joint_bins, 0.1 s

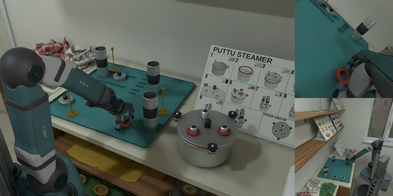R joints -32 -5 142 5 0, 387 225 9, 2 1 -100, 85 53 2, 21, tips 16 21 106, 17 71 108, 7 43 71. Torso joints 474. Base. Camera 60 -690 781, 35 75 -56, 90 -43 -2

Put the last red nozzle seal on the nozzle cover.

128 125 127 132 128 53 128 128 128 128 128 128 128 128 128 128 128 128 128
